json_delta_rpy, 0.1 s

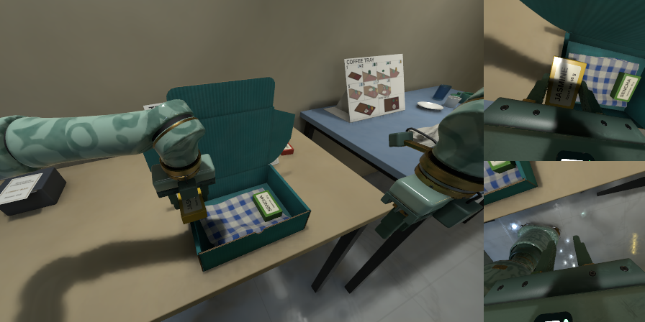R 393 -272 175, 5 2 -100, 34 -94 0, 34. L 492 120 133, 19 9 -98, 37 -93 -1, 54. Base. Head 0 38. Camera 203 0 472, 79 0 -61, 0 -100 0

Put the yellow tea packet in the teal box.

{"left": {"position": {"x": 3.8, "y": -13.2, "z": -12.1}, "rotation": {"roll": 0.3, "pitch": 0.1, "yaw": 0.5}, "grip": 0.48}}
